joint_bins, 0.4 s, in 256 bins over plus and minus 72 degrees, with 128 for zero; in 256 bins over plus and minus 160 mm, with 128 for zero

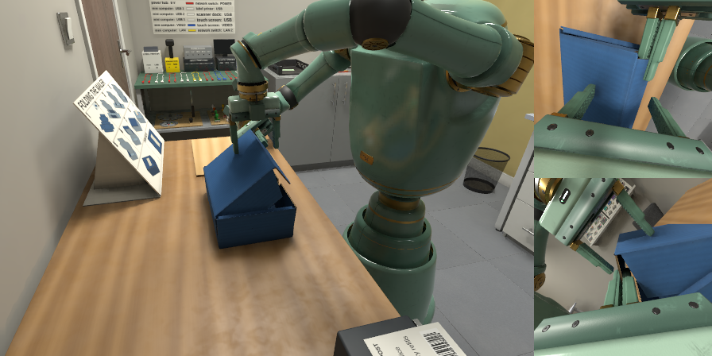R joints 36 42 -46 104 -57 47 -64, 458 -48 939, 11 99 0, 81 -9 -58, 3. L joints 118 6 -114 84 139 -86 -2, 489 -5 956, -5 0 -100, -99 12 5, 88. Torso joints 281. Base. Camera 734 696 1258, -32 -82 -47, -93 36 1

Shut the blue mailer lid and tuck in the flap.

130 132 124 133 133 122 156 50 128 128 128 128 128 128 128 205 128 128 128 128
